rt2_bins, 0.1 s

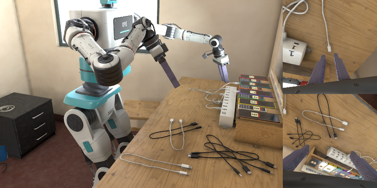R 422 -104 224, 51 14 -85, -39 92 -8, 128. L 606 482 67, 30 17 -94, -51 86 0, 26. Base. Camera 663 -1071 557, -35 86 -37, 93 37 0

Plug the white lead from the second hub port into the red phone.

0 128 128 128 128 128 128 0 128 128 117 128 128 126 204 128 128 128
